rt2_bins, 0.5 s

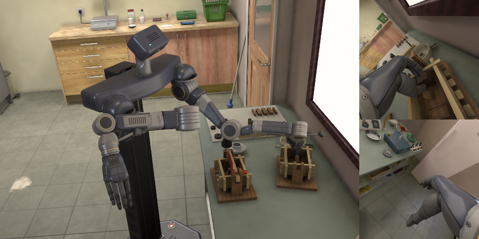R 322 -440 1150, 0 0 -100, 85 -53 0, 96, tips 15 -12 123, 21 106 124, 4 106 125, -13 107 122, -28 104 102. L 571 465 900, -2 11 -99, 46 -88 -11, 24, tips 14 -27 124, 24 -66 126, 6 -66 125, -10 -38 60, -22 -40 52. Base. Camera 1069 -1013 1908, -57 67 -48, 79 62 -7

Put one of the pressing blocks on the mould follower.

0 128 128 128 128 128 128 0 128 128 128 128 128 128 128 128 128 128 128 128 128 128 128 127 129 132 128 128 128 189 128 128 128 128 128 128 128 128 129 128 128 128 128 127 129 128 128 128
